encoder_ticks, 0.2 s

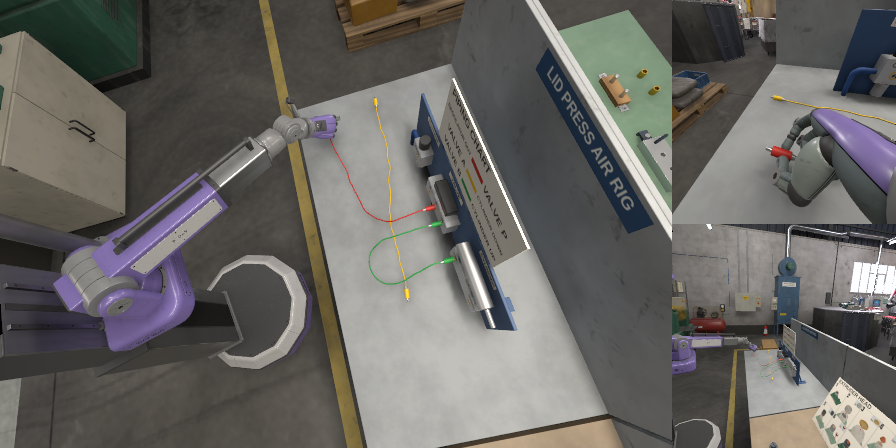R joints -21 81 145 -4 -36 58, 764 300 41, 15 54 -83, 93 -37 -8, 0, tips 17 36 105, 21 58 104, 7 32 69, -8 28 64, -17 31 55. Torso joints 691. Base. Camera 628 -396 980, 0 34 -94, 88 -44 -16
1810,2964,145,2001,1643,2702,0,17,36,105,21,58,104,7,32,69,-8,28,64,-17,31,55,691,0,0,2048

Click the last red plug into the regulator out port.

1828,2969,144,1932,1622,2841,0,21,52,93,23,43,93,7,33,69,-8,28,62,-16,31,57,691,0,0,2048
